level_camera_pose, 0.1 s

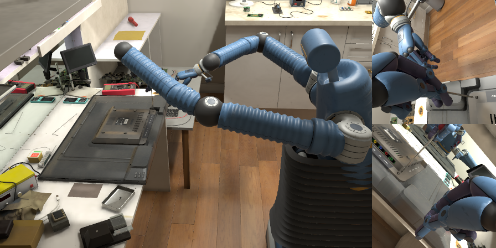R -61 866 1713, -35 94 -1, -94 -35 -4, 1, tips 16 30 144, 15 57 142, 6 35 82, -9 31 70. L -207 775 1604, -10 98 17, -88 -1 -48, 0, tips 17 -54 143, 24 -37 140, 6 -47 143, -9 -36 58. Camera 952, -1 52 85, 100 3 0
R485717678465594499406465496001t500500500i500500500m500500500r500500500 L448694651490598517412499452000t500500500i500500500m500500500r500500500

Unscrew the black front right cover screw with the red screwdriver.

R485716678465594498406465496002t499496500r500500499 L448693651491598516408498461000t503478492i494510495m499522488r500500501
